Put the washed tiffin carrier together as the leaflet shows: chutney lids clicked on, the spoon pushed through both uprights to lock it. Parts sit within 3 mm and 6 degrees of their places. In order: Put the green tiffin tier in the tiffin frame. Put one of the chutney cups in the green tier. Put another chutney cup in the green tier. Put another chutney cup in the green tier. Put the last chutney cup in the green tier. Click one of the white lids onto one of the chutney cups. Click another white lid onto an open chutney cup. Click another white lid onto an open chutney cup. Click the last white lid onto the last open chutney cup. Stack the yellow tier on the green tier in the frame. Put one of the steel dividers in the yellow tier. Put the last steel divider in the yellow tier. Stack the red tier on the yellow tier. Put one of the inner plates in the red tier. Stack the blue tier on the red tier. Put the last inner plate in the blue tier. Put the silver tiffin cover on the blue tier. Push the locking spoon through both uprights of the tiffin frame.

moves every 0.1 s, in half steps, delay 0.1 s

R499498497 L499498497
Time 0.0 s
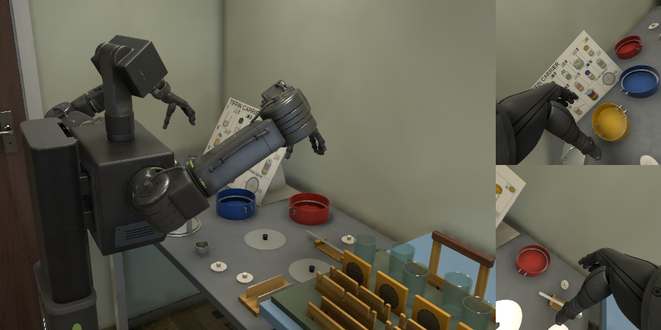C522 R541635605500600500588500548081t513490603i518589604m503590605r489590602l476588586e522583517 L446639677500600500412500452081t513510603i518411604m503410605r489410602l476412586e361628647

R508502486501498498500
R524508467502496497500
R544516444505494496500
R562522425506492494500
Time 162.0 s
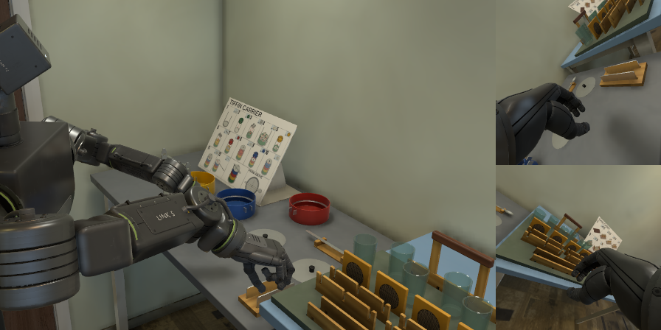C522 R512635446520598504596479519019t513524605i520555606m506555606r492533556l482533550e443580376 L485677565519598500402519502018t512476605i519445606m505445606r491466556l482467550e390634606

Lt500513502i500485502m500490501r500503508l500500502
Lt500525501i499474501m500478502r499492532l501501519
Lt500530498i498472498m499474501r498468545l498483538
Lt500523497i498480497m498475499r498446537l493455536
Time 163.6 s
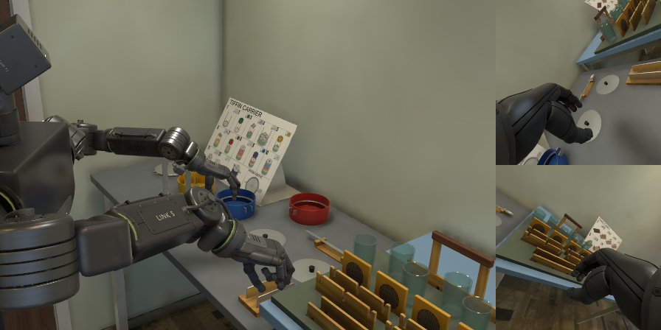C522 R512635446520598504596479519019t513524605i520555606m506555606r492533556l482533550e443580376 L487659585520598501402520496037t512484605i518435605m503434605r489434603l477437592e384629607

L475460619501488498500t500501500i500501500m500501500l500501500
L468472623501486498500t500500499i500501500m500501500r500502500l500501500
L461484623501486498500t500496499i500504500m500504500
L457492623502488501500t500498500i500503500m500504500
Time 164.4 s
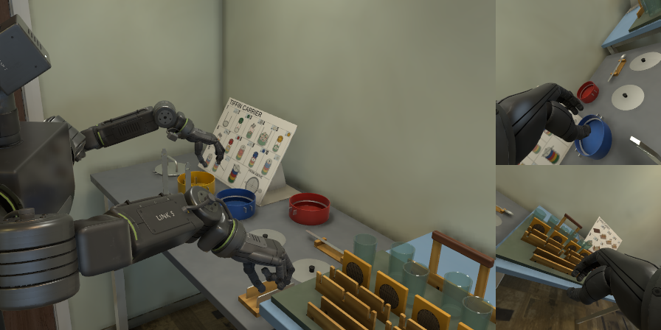C522 R512635446520598504596479519019t513524605i520555606m506555606r492533556l482533550e443580376 L475652628522598503404522483028t512481605i518440605m503440605r489440603l477438592e374634603

L451500620503488499500
L451502620503488499500
L446512617503488499500
L442524612503488499500
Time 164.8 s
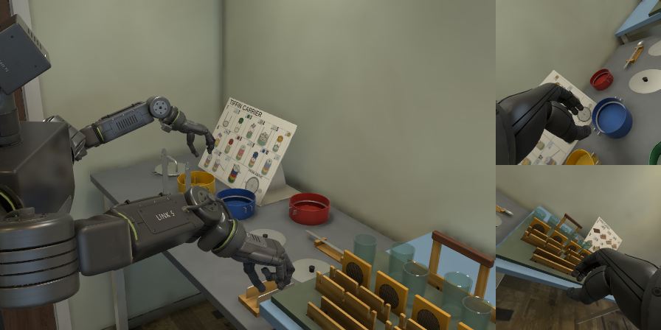C522 R512635446520598504596479519019t513524605i520555606m506555606r492533556l482533550e443580376 L467652649522597505405523477028t512481604i518440605m503440605r489440603l477438592e375633604

L437542600502488501500
L433558588502490501500e505504499
L430576573502490501500e501512494
L428588560503490499500e499522490
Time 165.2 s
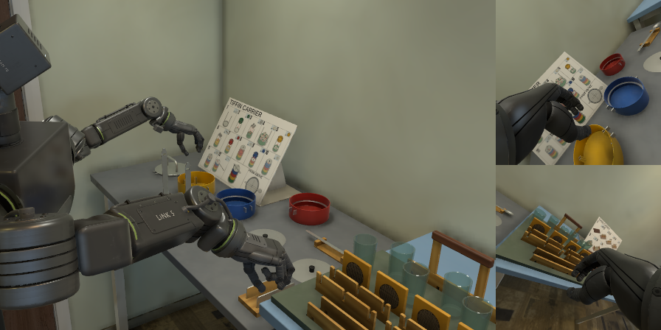C522 R512635446520598504596479519019t513524605i520555606m506555606r492533556l482533550e443580376 L457659667522597506407523472028t512481604i518440605m503440605r489440603l477438592e377634604

L431596548503490499500
L440598537501490498500
L458588524
L477576512
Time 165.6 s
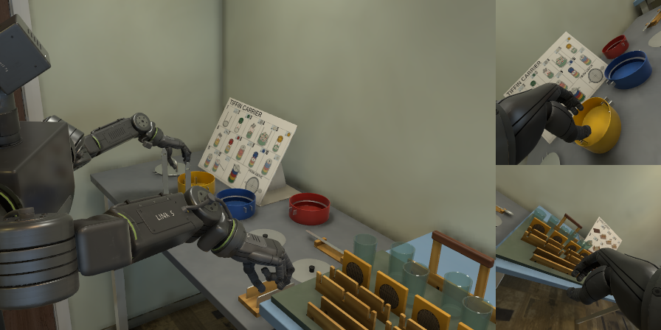C522 R512635446520598504596479519019t513524605i520555606m506555606r492533556l482533550e443580376 L445676676523597508409524466028t512481604i518441605m503440605r489440603l477438592e377638602

L491548504
hold
hold
hold
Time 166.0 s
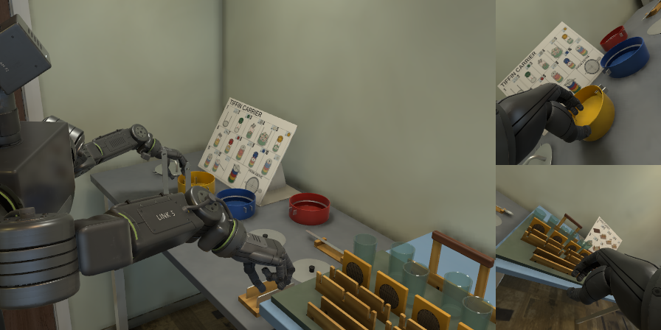C522 R512635446520598504596479519019t513524605i520555606m506555606r492533556l482533550e443580376 L444684677523597508409524466028t512481604i518441605m503440605r489440603l477438592e380642601

hold
L499522497
L501544498501500503500
L501554498
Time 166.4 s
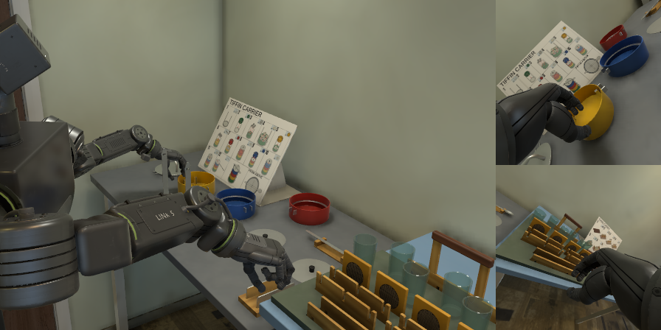C522 R512635446520598504596479519019t513524605i520555606m506555606r492533556l482533550e443580376 L444686677523597508409524466028t512481604i518441605m503440605r489440603l477438592e381642601

L501546498
L499528497
L498512496
hold
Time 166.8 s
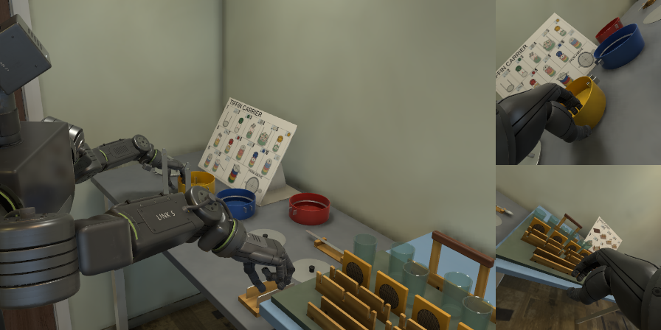C522 R512635446520598504596479519019t513524605i520555606m506555606r492533556l482533550e443580376 L444694677522597508409523466028t512481604i518441605m503440605r489440603l477438592e385644600

hold
hold
L498498499t500497500i500503500m500503500r500504500l500502500
Lt500495500i500505500m500505500r500506500l500505500
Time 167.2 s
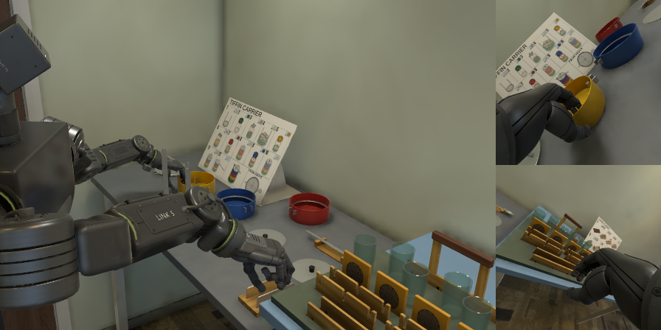C522 R512635446520598504596479519019t513524605i520555606m506555606r492533556l482533550e443580376 L444694677522597508409523466028t512481604i518441605m503440605r489440603l477438592e385644600

Li500505500m500505500r500506500
Lt500496500i500505500m500505500r500506500l500505500
Lt500496500i500505500m500505500r500506500l500506500
Li500505500m500505500r500506500
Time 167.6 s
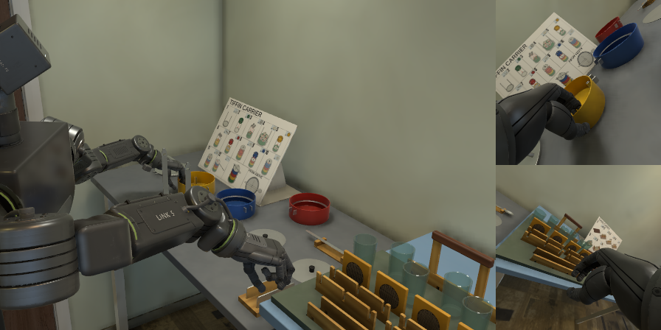C522 R512635446520598504596479519019t513524605i520555606m506555606r492533556l482533550e443580376 L444694677522597508409523466017t513476604i518447605m503446605r489447603l477444592e385644600

Lt500496500i500505500m500505500r500506499l500506500
Lt500496500i500505500m500505500r500506499l500499500
Lt500496500i500505500m500505500r500506500
Lt500496500i500506500m500505500r500504500
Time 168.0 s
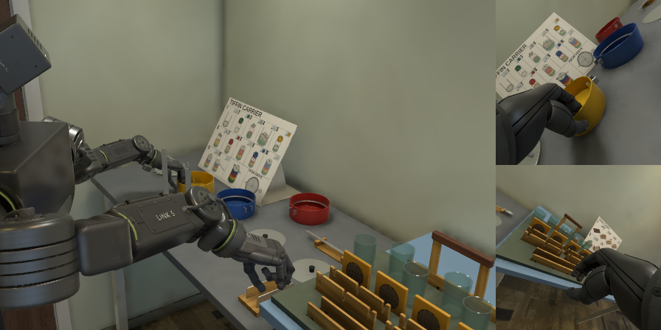C522 R512635446520598504596479519019t513524605i520555606m506555606r492533556l482533550e443580376 L444694677522597508409523466007t513472604i518452606m503452606r489455602l476448592e385644600

Lt500496500i500505500m500505500r500499500
Lt500495500r500499499
Lt501489496i499507497m500502498r501502499l501502500
Lt502480491i499512494m500504497
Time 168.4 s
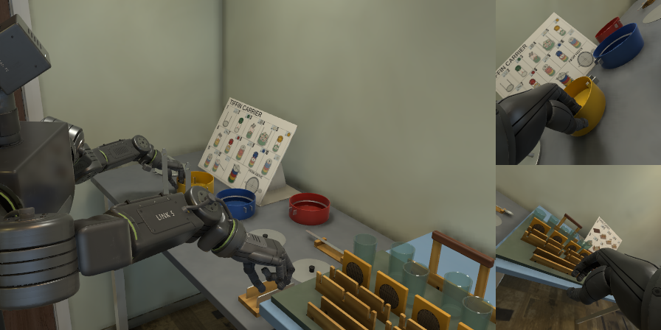C522 R512635446520598504596479519019t513524605i520555606m506555606r492533556l482533550e443580376 L444694677522597508409523466000t513469605i518456606m503457606r489455602l476446592e385644600

L498494496t503476488i499514493m500505496r501503499
L496470486501500498500t503476488i499514493m501506497r500503498l500502499
L493444473i499516493m501507497r500504498
L486428444501502498500e411496478
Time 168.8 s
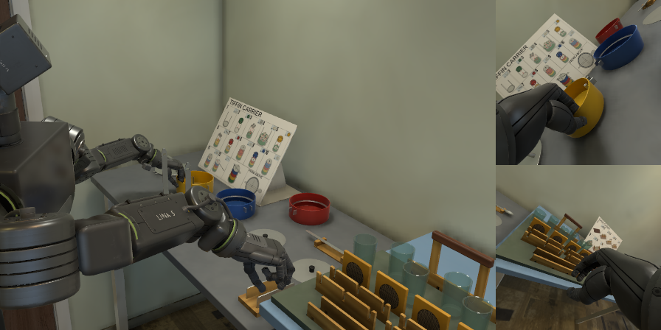C522 R512635446520598504596479519019t513524605i520555606m506555606r492533556l482533550e443580376 L444692676522597509409523466000t513465603i515456605m504458605r490457601l477448592e383644600

L477424415499504497500t502475487i501520491m500507496r500502499
L474426397499504497500t503472484i499521489m500508495r500503499
L473430394500504496500t503469481i499523488m501509495
L479444412m502508495r501503499
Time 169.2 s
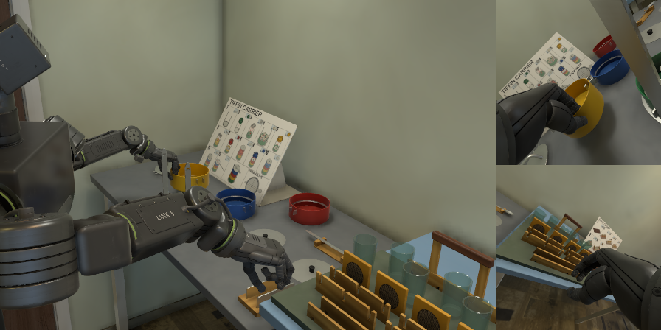C522 R512635446520598504596479519019t513524605i520555606m506555606r492533556l482533550e443580376 L440680662522597509409524467000t514466604i517457606m502459604r489457601l477449591e366644595

L484460435499504497500t503468481r501503499
L491478464t502469481i498522488r501504498
hold
L499494495
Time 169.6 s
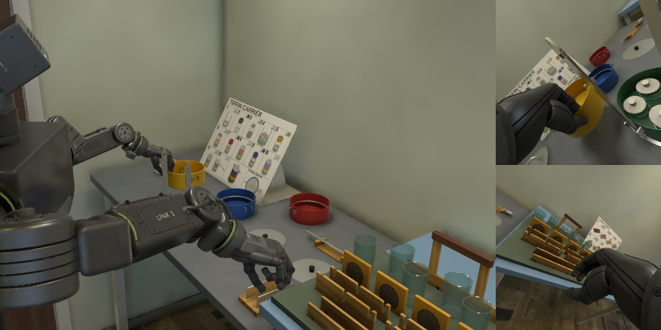C522 R512635446520598504596479519019t513524605i520555606m506555606r492533556l482533550e443580376 L438673652523597509408525469000t515466604i518457606m507459604r490458602l477449591e356644589

hold
hold
hold
R498492496e501498498 L497490498e498492499
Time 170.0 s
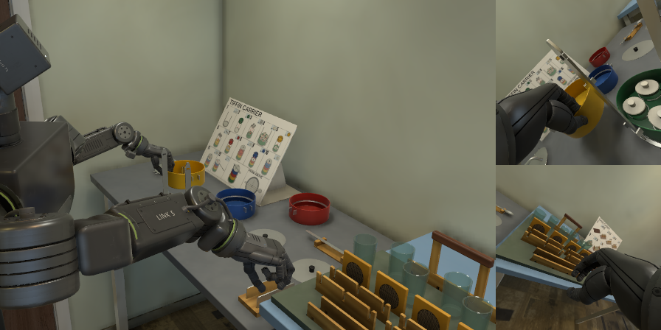C522 R512635446520598504596479519019t513524605i520555606m506555606r492533556l482533550e443580376 L438673651523597508408525469000t515466604i518457606m507459604r490458601l477449591e356644588

R497480498e501484498 L497478498e498478499
R498464499e501468498 L498462499e500462500
R497448498e500452500 L498448499e500452500
R498436496e497444501 L498436499e499446502
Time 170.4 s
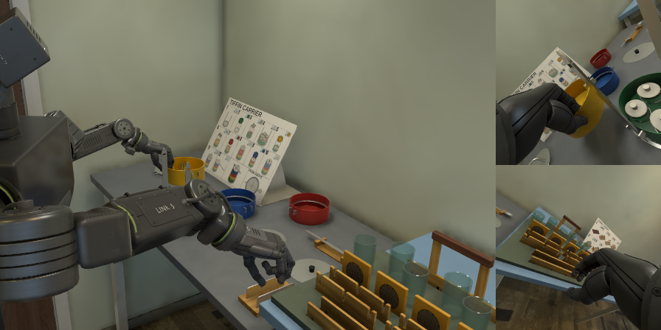C522 R512631446520598504596479519019t513524605i520555606m506555606r492533556l482533550e443577376 L438669651523597508408525469000t515466604i518457606m507459604r490458601l477449591e356641588

R498436496e497444501 L497434498e499446502
R499442497e500446500 L498438496e499448502
R499448497e500450500 L498444496e500450500
R498450499e500450500 L499448497e500450500
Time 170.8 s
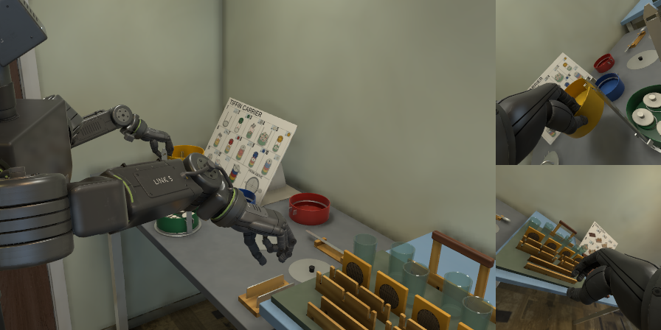C522 R512620446520598504596479519019t513524605i520555606m506555606r492533556l482533550e442568376 L438658651523597508408525469000t515466604i518457606m507459604r490458601l477449591e356632589

R497452498e500452500 L498450499e500452500
R497452498e500452500 L497450498e500452500
R498450496e500452500 L497448498e500452500
R498452496e500452500 L498450496e501452498
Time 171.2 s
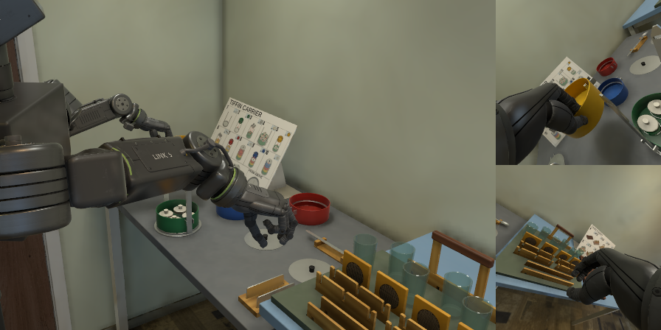C522 R512612446520598504596479519019t513524605i520555606m506555606r492533556l482533550e442559376 L438650652523597508408525469000t515466604i518457606m507459604r490458601l477449591e356623589

R498450496e500450500 L499448497e501450498
R497450498e502450501 L499448497t500469481m498509495r501504498e501450498
R497454498e502450501 L498452499e501452498
R497468498e503460502 L497464498m499508495e501460498
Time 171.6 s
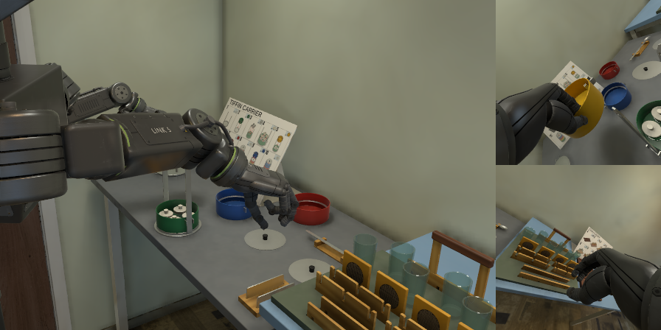C522 R512603446520598504596479519019t513524605i520555606m506555606r492533556l482533550e442550376 L438641651523597508408525469000t514466604i518457606m503459604r490458601l477449591e356614589

Lm502504498
hold
R499496497 Lm500506497
hold
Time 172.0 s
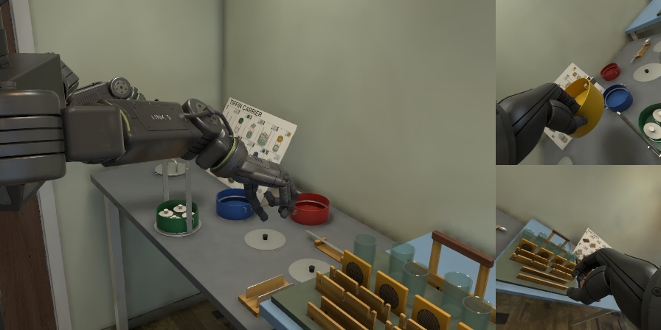C522 R512601446520598504596479519019t513524605i520555606m506555606r492533556l482533550e443545376 L438639652523597508408525469000t514466603i518457606m503458605r490458601l477449591e356609588

hold
hold
L495470493
L496440486e497496498
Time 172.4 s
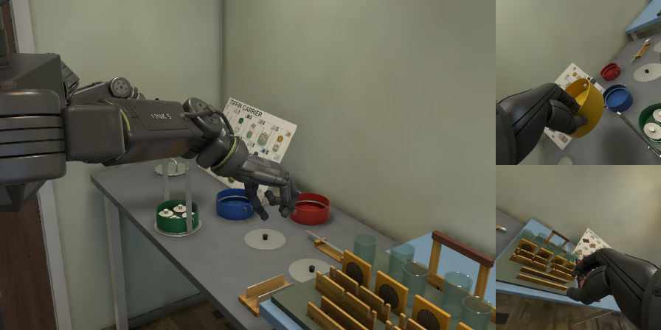C522 R512600446520598504596479519019t513524605i520555606m506555606r492533556l482533550e443545376 L438638651523597508408525469000t514466603i518457606m502459605r490458601l477449591e356609588

L495408481501498498500e497496501
L492390477e497488505
L488378472503498499500
L488376465t499469482
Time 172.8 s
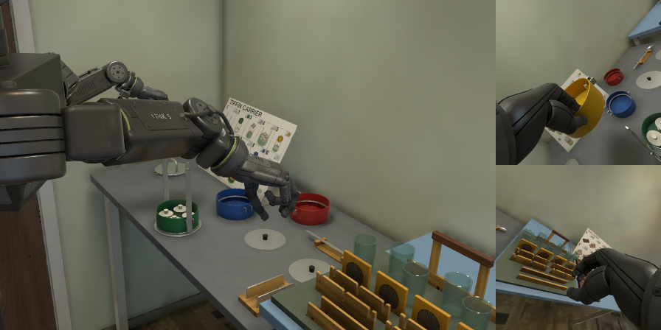C522 R513600446520598504596479519019t513524605i520555606m506555606r492533556l482533550e443545376 L437623649524597509409525468000t514466603i518457606m502459605r490458601l477449591e355608589

L483388449
L478404427501498498500
L472430405
L466458390501498498500
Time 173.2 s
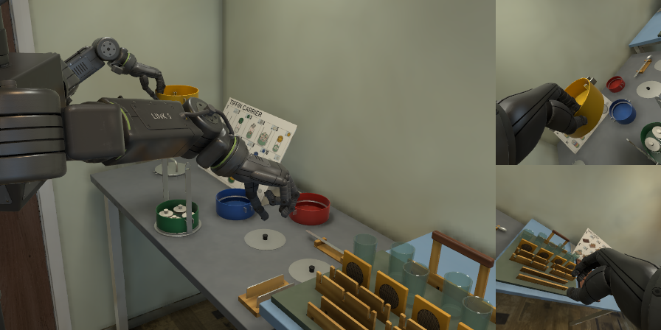C522 R513600446520598504596479519019t513524605i520555606m506555606r492533556l482533550e443545376 L435604639524597510409526467000t514466604i518457606m502459605r490458601l477449591e352603589

L464490382
L464518382501500498500
L468552396
L473580415498500499500e462546397
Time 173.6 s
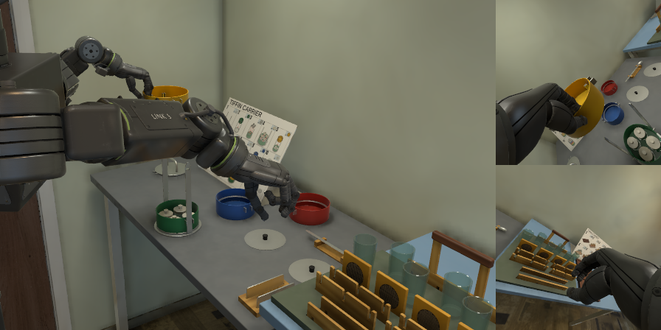C522 R512600446520598504596479519019t513524605i520555606m506555606r492533556l482533550e443545376 L429603620524596512410527467000t514466604i518457606m502459605r490458601l477449591e344607579

L482602439498498499500
L487612458
L490616469
L492612474500500500500
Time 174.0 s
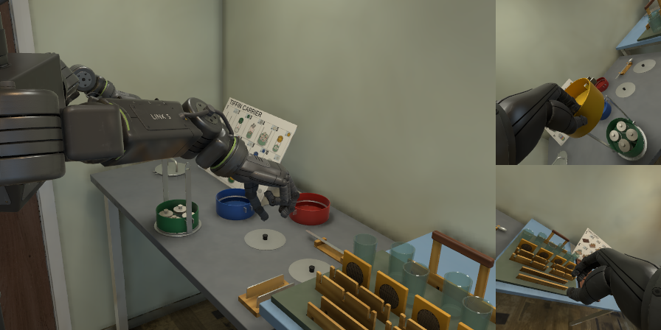C522 R512600446520598504596479519019t513524605i520555606m506555606r492533556l482533550e443545376 L426621610524596512410527465000t514466604i518457606m502459605r490458601l477449591e339616561

L493592480
L495566485503500499500
L495534493
Lt498469482
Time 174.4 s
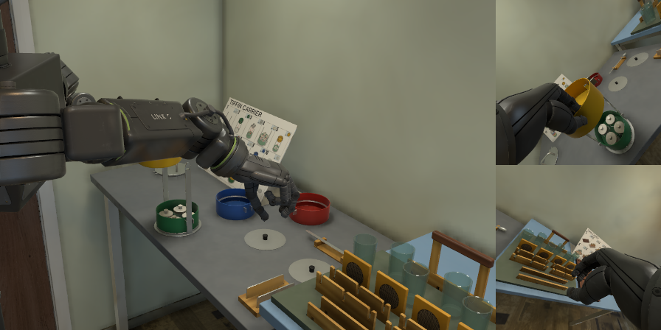C522 R512600446520598504596479519019t513524605i520555606m506555606r492533556l482533550e443545376 L425637606524596513410527465000t514466604i518457606m502459605r490457602l477449591e340622548

hold
hold
L517502514498496499500
L540506528496494500500
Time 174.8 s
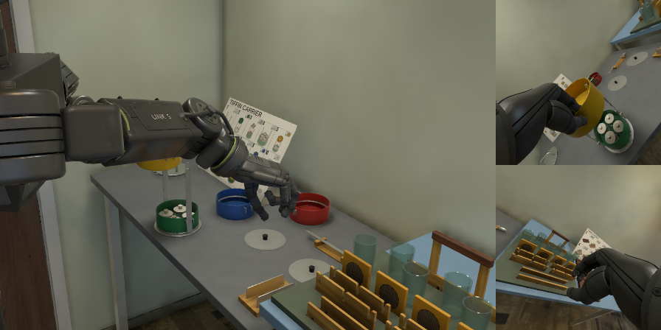C522 R512600446520598504596479519019t513524605i520555606m506555606r492533556l482533550e443545376 L425638606524596513410527465000t513466604i518457606m502458605r490457602l477449591e340622547

L556508539
L557508542497498501500
R497500501 L540522530499498502500
L522538517499500502500
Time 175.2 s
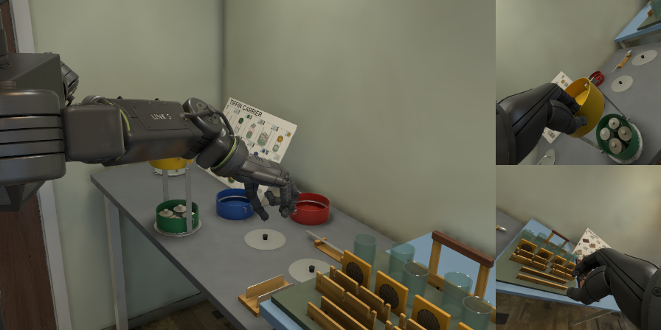C522 R513600446520598504596479519019t513524605i520555606m506555606r492533556l482533550e443545376 L434640613523597511411526463000t513466604i518457606m502458605r490457602l477449591e346625556

L506560506499500502500
L500574500499500502500
L497590498499500502500
L497602498498500503500e500504488
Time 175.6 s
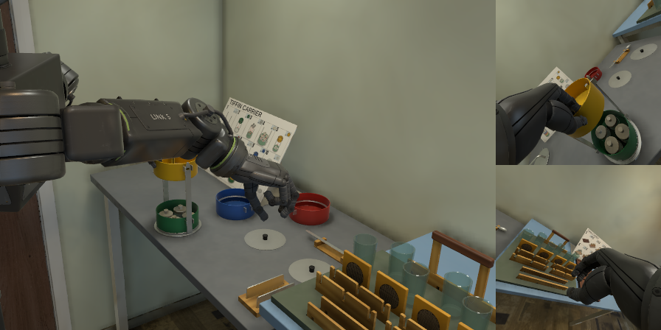C522 R512600446520598504596479519019t513524605i520555606m506555606r492533556l482533550e443545376 L436651614522597510411524462000t513466604i518457606m502458605r490457602l477449591e349628557

L498608499498500503500e490492506
L498606499498500503500e490486517
L497588498e497494512
L495564497499500502500
